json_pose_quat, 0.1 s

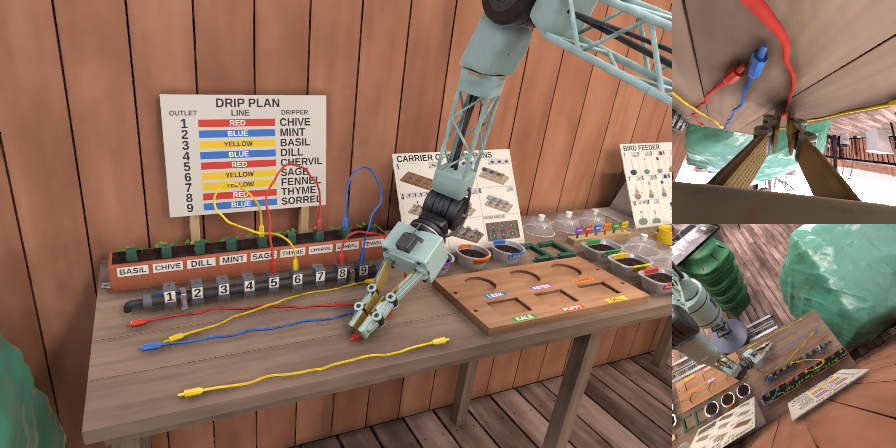R 385 -596 29, 74 37 -56, -46 89 -1, 11. Base. Camera 774 166 602, -35 -85 -38, -93 36 6
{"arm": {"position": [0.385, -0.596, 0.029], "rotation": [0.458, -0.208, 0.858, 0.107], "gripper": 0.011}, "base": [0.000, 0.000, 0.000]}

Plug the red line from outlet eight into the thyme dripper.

{"arm": {"position": [0.387, -0.606, 0.054], "rotation": [0.451, -0.217, 0.859, 0.110], "gripper": 0.000}}
